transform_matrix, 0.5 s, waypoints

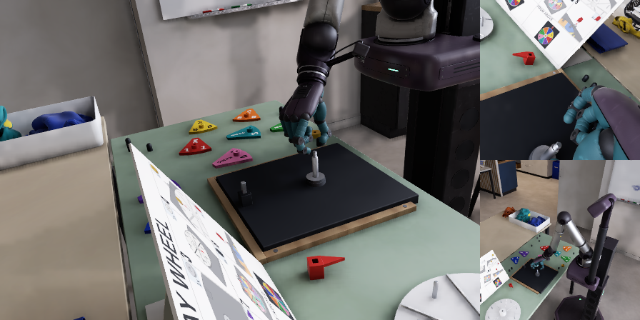R 414 184 94, -5 22 -97, 86 50 6, 29, tips 16 17 107, 16 77 108, 6 44 75, -9 40 64, -21 39 59. Base. Camera 758 813 448, -25 -86 -45, -93 34 -12
matrix: -0.504 0.862 -0.053 0.414 0.837 0.503 0.216 0.184 0.213 0.065 -0.975 0.094; gripper: 0.029; thumb: 0.016 0.017 0.107; index: 0.016 0.077 0.108; middle: 0.006 0.044 0.075; ring: -0.009 0.040 0.064; little: -0.021 0.039 0.059
base: 0.000 0.000 0.000

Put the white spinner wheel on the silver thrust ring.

matrix: -0.505 0.861 -0.055 0.415 0.836 0.504 0.216 0.184 0.213 0.063 -0.975 0.096; gripper: 0.049; thumb: 0.018 0.003 0.121; index: 0.019 0.095 0.123; middle: 0.005 0.059 0.107; ring: -0.010 0.040 0.066
